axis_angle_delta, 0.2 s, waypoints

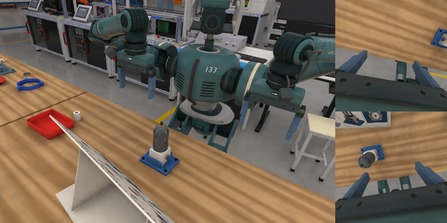R 410 -76 257, 0 0 -100, 0 -100 0, 110. L 347 319 244, 0 0 -100, 0 -100 0, 110. Base. Camera 893 339 560, -73 -44 -52, -54 84 6

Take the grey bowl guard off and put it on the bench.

right position: 0.0 0.0 0.0
left position: 0.0 0.0 0.0
base: 1.6 1.5 -0.7
